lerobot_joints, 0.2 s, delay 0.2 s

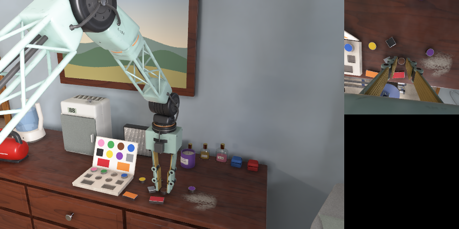R joints 10 49 88 0 43 -10, 887 -154 37, 0 0 -100, 0 -100 0, 34. Torso joints 149. Camera 13 -477 660, 89 30 -33, 32 -95 1
{"j1.pos": 10.2, "j2.pos": 48.5, "j3.pos": 88.5, "j4.pos": 0.0, "j5.pos": 42.9, "j6.pos": -10.3, "grip.pos": 19, "t1.pos": 149.1}

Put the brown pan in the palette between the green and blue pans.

{"j1.pos": 10.2, "j2.pos": 48.8, "j3.pos": 88.6, "j4.pos": 0.0, "j5.pos": 42.5, "j6.pos": -10.3, "grip.pos": 13, "t1.pos": 149.1}
